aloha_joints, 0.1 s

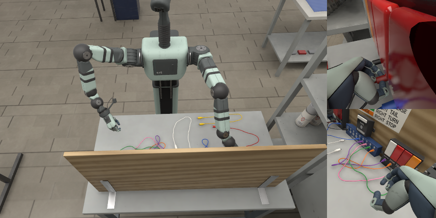R joints 145 39 -28 122 -33 -7 -48, 403 -286 148, -11 41 -91, 97 26 0, 10, tips 14 24 91, 14 55 92, 5 37 62, -8 34 55. L joints 96 13 3 61 28 1 92, 652 419 37, 64 -8 -76, 13 -97 21, 1, tips 10 -30 90, 15 -49 92, 6 -38 53, -8 -36 47. Torso joints 827. Base. Camera 1077 -1 1247, -59 -1 -81, 2 100 -3
[1.683, 0.226, 0.051, 1.056, 0.487, 0.023, 1.606, 0.01, 0.010, -0.030, 0.090, 0.015, -0.049, 0.092, 0.006, -0.038, 0.053, -0.008, -0.036, 0.047, 2.535, 0.686, -0.484, 2.138, -0.569, -0.117, -0.839, 0.12, 0.014, 0.024, 0.091, 0.014, 0.055, 0.092, 0.005, 0.037, 0.062, -0.008, 0.034, 0.055, 0.827, 0.000, 0.000, 0.000]

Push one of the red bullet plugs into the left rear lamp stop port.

[1.689, 0.230, 0.052, 1.074, 0.480, 0.048, 1.610, 0.00, 0.014, -0.028, 0.090, 0.015, -0.050, 0.090, 0.006, -0.038, 0.059, -0.008, -0.036, 0.053, 2.534, 0.686, -0.483, 2.137, -0.569, -0.117, -0.839, 0.13, 0.014, 0.024, 0.091, 0.014, 0.055, 0.092, 0.005, 0.037, 0.062, -0.008, 0.034, 0.055, 0.827, 0.000, 0.000, 0.000]
